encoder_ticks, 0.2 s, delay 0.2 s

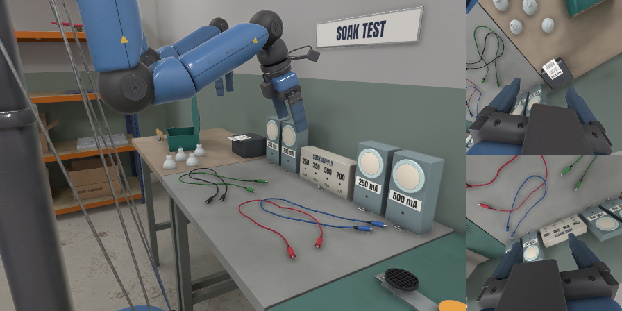R joints -5 -2 117 1 -92 -163, 493 -177 246, 39 6 -92, 18 97 14, 94. L joints 13 21 96 2 -112 120, 552 319 276, 9 0 -100, 73 68 6, 94. Torso joints 830. Base. Camera 12 -802 392, 43 85 -29, 89 -46 -2
1996,2024,3383,2065,1000,195,94,2196,2285,3141,2065,774,3415,94,830,0,0,2048

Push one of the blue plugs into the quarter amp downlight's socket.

1998,2028,3376,2062,999,216,54,2195,2286,3139,2065,774,3416,94,830,0,0,2048
